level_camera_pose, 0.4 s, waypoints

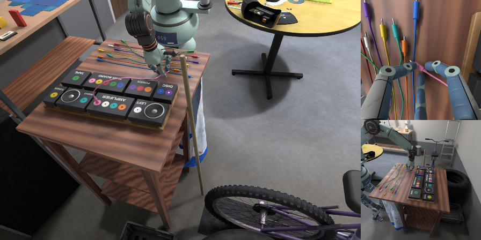R -102 587 756, 21 96 19, -71 28 -65, 21, tips 0 -18 146, 16 9 146, -16 9 147. Base. Camera 1478, -4 77 63, 100 5 0
R474647439521596519429528435021t500500500i500500500m500500500 B500500500

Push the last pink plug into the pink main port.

R475648440521596519429528435021t500500501m500501499
